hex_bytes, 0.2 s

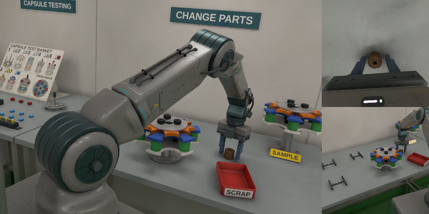R 297 456 930, 0 100 1, 76 1 -65, 56. Base. Camera 476, 3 30 95, 100 -8 0

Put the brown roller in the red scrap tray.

801805804800800800DA6800800800
